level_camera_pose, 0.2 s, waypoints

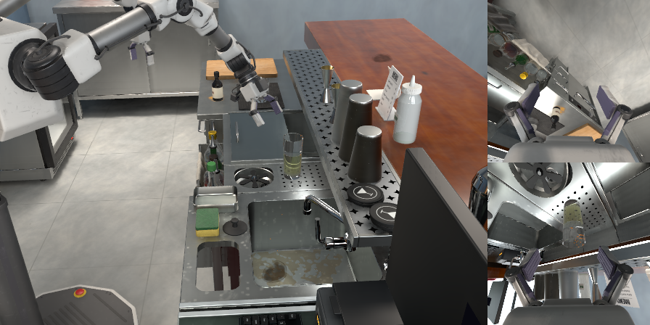R 71 671 1447, 47 82 -33, 57 0 82, 96. L -414 615 1885, 0 100 0, -74 0 68, 96. Camera 1666, -1 50 87, 100 2 0
R518668612547582467557500582096 L396654721500600500426500568096

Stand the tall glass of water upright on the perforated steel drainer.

R517667612547582467557500582096
